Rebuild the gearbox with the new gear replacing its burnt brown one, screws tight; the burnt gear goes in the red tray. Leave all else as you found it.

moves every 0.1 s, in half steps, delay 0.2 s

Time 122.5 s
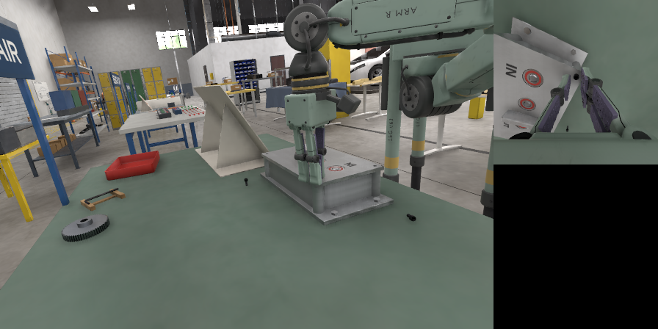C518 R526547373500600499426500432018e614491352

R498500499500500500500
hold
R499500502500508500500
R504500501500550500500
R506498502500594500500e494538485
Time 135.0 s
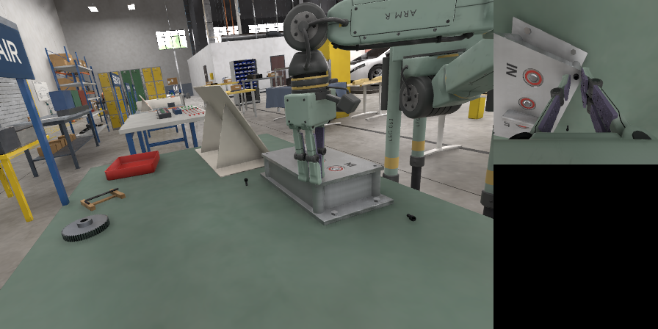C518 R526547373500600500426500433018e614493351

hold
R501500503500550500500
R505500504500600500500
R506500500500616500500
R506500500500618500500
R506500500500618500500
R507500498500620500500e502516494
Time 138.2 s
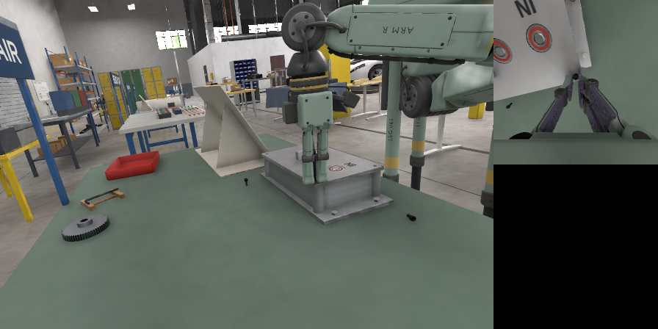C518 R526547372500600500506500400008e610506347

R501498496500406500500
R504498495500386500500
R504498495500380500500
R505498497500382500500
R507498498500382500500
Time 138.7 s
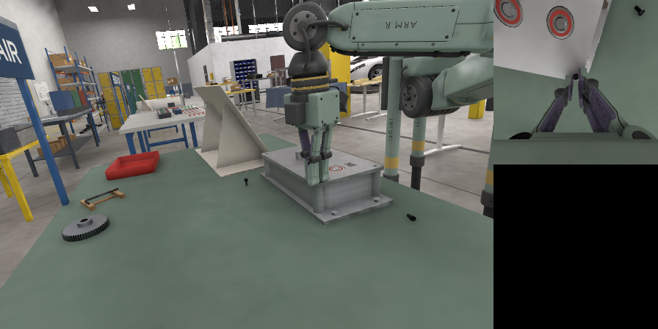C518 R526547371500600500561500421008e612501348

R506500500500382500500e511482506
R506500500500382500500
R506500502502384501500e504502499
R505500504502384501500e504502499
R505500504502382501500e503506499
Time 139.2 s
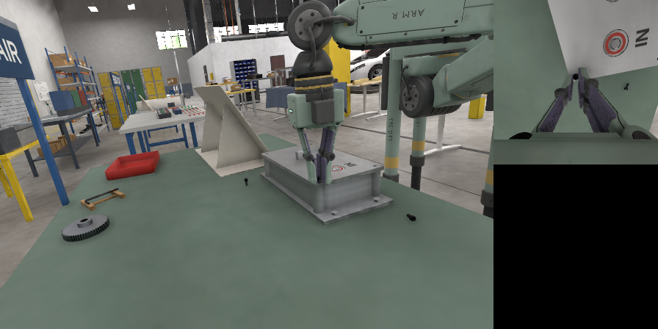C518 R527547370500600499599500510008e615493351

R504500506500380500500e504496501
R502500507500380500500e501502498
R502500507500382500500e498502499
R500500506502384501500e498504499
R498500506502380501500e497498501
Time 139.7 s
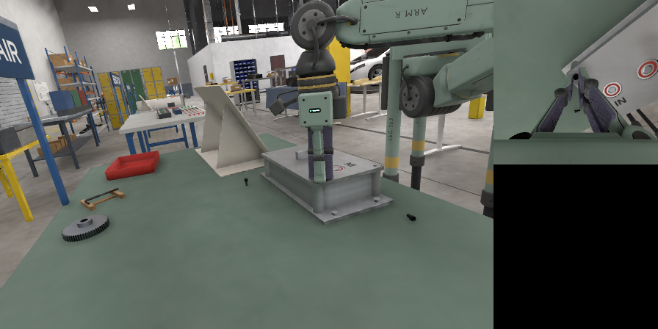C518 R529547372500600500523500597008e617494351

R498500506500382500500e496500501
R496500505500380500500e492506497
R494500504502382501500e494502500
R495500503502382501500e492508497
R494500500500382500500e494500500
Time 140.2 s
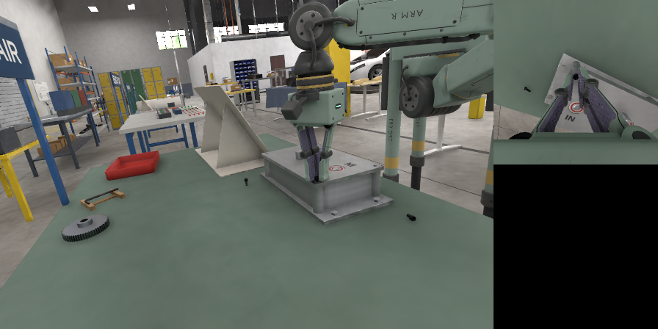C518 R528547373500600500423500563008e616494351

R494500500500380500500e492502499
R494500498500380500500e495496503
R494500498500392500510
R498500499500432500500
R500500500500476500500
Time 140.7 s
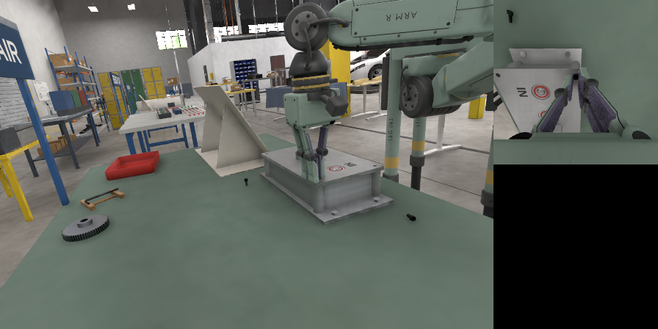C518 R527547373500600500409500458008e614494351

R501500498500496500500
hold
hold
hold
R501500503500550500500
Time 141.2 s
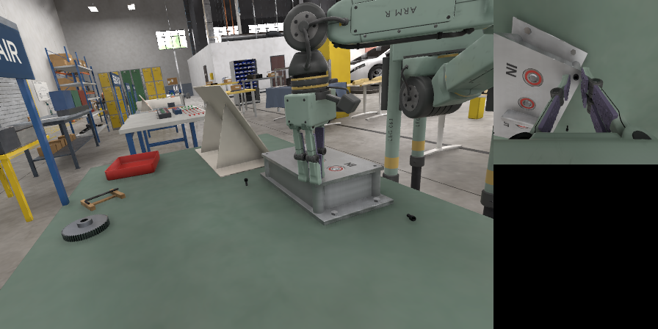C518 R526547373500600500427500432018e614491352

R505500504500600500500
R508502503500620500500
R506500500500620500500e495548484
R505500497500616500500
R505502497500618500500
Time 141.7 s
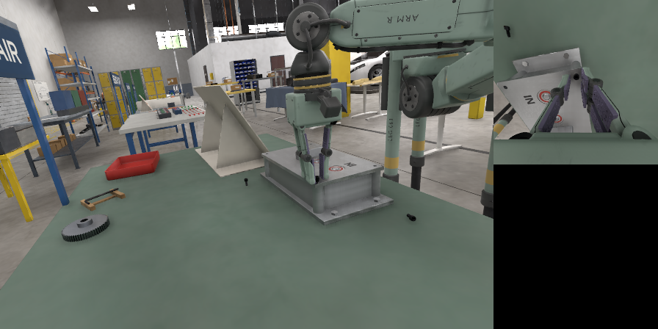C518 R527547374500600500401500486018e614497350

R506500496500618500500e505506497
R506500496500620500500
R504498495498620499500e504494501
R500500494500618500500e502496501
R500500494500618500500e506492502
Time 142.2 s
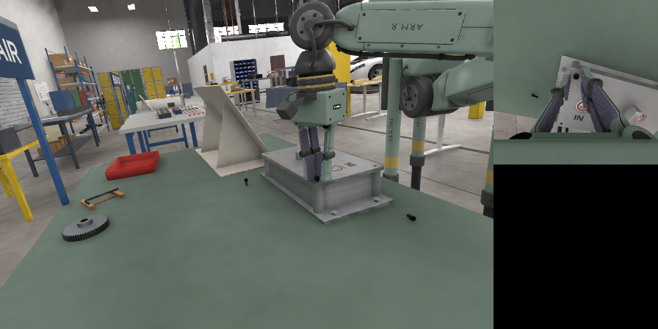C518 R529547373500600500454500589018e614504347

R500502494500618500500
R497500495500616500500e499494502
R496500494500620500500e497494501
R496498494500622500500e496498501
R494500498500618500500e496500501
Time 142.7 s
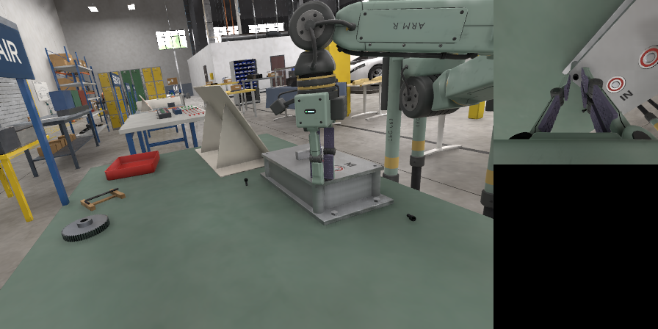C518 R528547371500600500559500581018e614503348

R494502498499618502500e494504500
R494500500500618500500e496496501
R493500502500620500500
R493500502500618500500e494500500
R495502503500618500500e495494503
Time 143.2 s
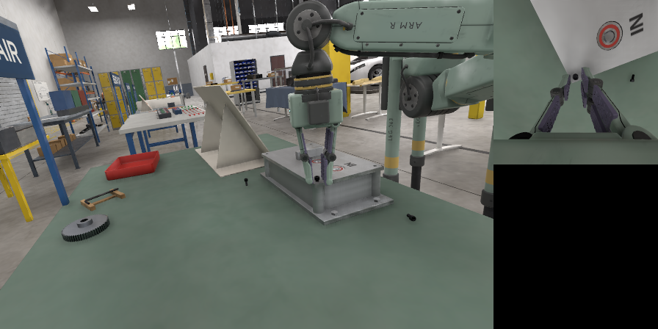C518 R527547370500600500598500481018e613503348

R496498505500618500500e496500501
R496498507500618500500e497496501
R498500506499610502481e498504499
R501500504500570500500
R500502500500522500500
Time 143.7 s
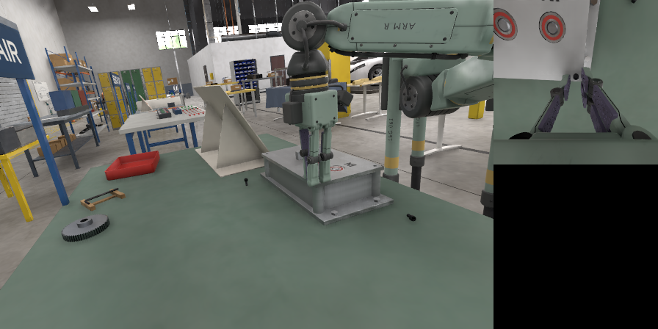C518 R526547372500600500525500403018e611503348

hold
hold
hold
R500500500500492500500
R501500498500450500500
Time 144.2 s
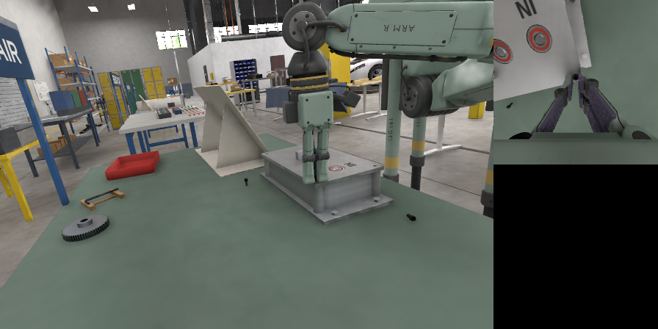C518 R526547372500600500506500400008e611505347

R501500496500406500500
R502500494500384500500
R504500495500382500500
R504500495500382500500e514456515
R505500497500382500500e508480507
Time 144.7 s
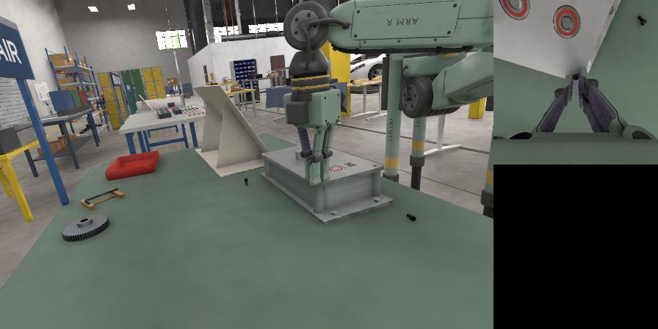C518 R526547371500600500569500428008e613500349

R505500497500382500500
R506500500500380500500e505504497
R506500500500380500500
R506500502502382501500e507504498
R505500504500382500500e506500500
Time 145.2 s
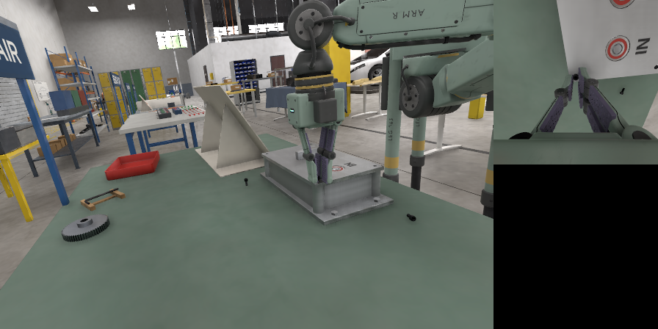C518 R528547370500600500598500521008e615495350

R505500504500382500500e503504499
R504500506500382500500e504496501
R503500505501382498500e498502499
R500500506501382498500e499494502
R500500506500380500500e498500499
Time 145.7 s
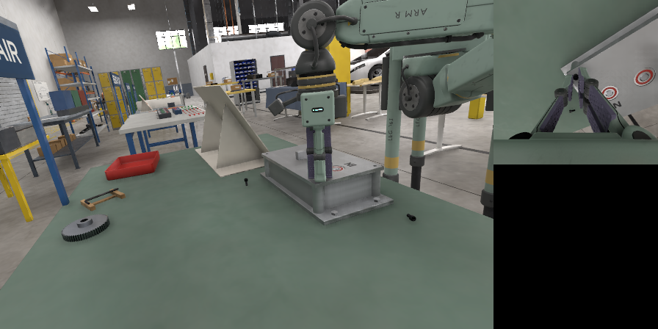C518 R529547372500600500513500599008e617494351

R498500506500382500500e498500499
R498500506502384501500e496506499
R496500505502380501500e494506498
R495500503500382500500e494504498
R495500503500382500500e494500500
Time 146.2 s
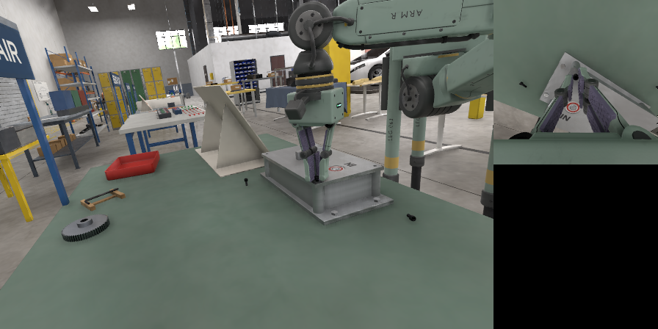C518 R528547373500600500416500554008e616494351

R496500501502382501500e496500501
R494500500502382501500e496488505
R494500498501392498500e493498502
R496498499500430500500
R498496499500476500500e499504497
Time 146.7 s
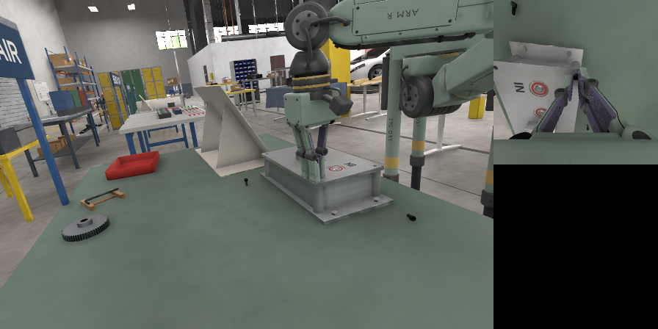C518 R527547373500600500414500449008e614493351

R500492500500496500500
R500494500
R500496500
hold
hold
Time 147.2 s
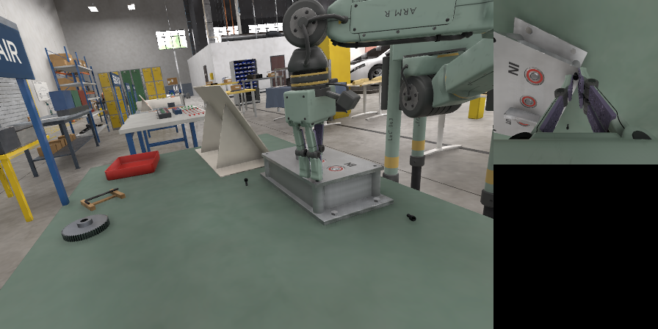C518 R526546373500600500426500432008e613494351

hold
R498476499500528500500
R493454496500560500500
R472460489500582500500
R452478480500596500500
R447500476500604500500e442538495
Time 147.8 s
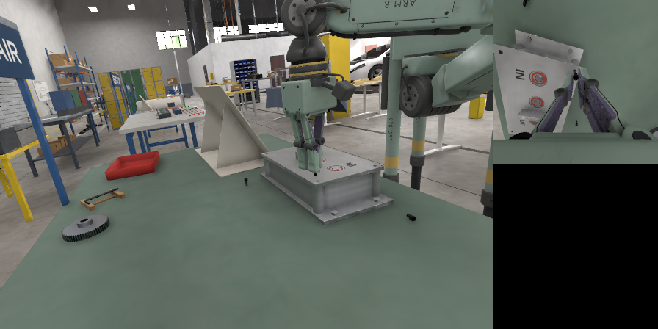C518 R526540373500600500413500451009e612493351

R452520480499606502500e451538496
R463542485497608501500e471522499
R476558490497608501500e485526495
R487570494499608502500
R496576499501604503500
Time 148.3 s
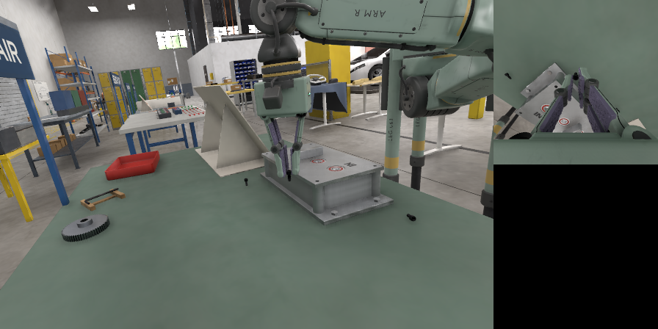C518 R513542368501600500410500543009e599501350

R500570500500586500500
R500556500500562500500
R500534500500532500500
R500518500500510500510
R500504500
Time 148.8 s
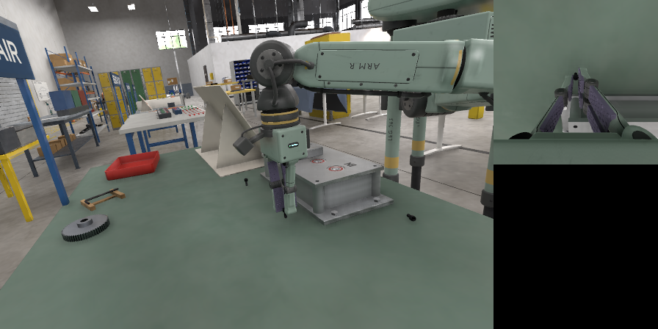C518 R512560367500600500472500596008e599513348

hold
hold
hold
hold
hold
hold
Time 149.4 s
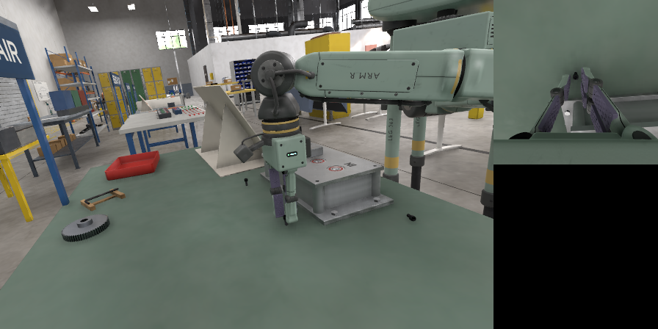C518 R512563367500600500477500597018e599514347

hold
R500468500500500500515
R501436503e501452509
R506412513e506428515
R511404523500498500500e505432516
R514410532500496500500
